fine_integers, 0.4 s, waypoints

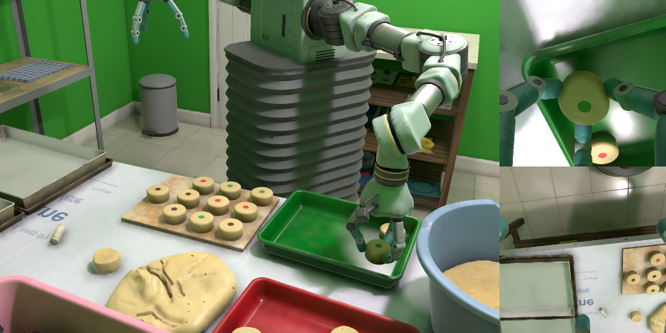R 449 -55 334, 0 0 -100, 0 100 0, 142, tips 0 -82 147, 71 41 147, -71 41 147. L 316 706 62, 0 0 -100, 74 -67 0, 43, tips 0 30 146, 25 -14 146, -26 -14 146. Base. Camera 963 1281 649, -47 -76 -45, -86 52 2
44909,-5543,33352,-41,-31390,-1,14210,0,-8183,14668,7071,4081,14673,-7069,4080,14674,31553,70629,6197,28724,12673,-70,4350,0,3026,14600,2545,-1442,14586,-2601,-1441,14584,0,0,0

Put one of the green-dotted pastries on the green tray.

44892,-5520,33358,-41,-31397,-15,14210,0,-8180,14669,7068,4079,14675,-7068,4079,14675,31512,70679,2461,28804,12725,-23,2855,0,2644,14490,2029,-1143,14419,-2113,-1207,14453,-11,-10,-3
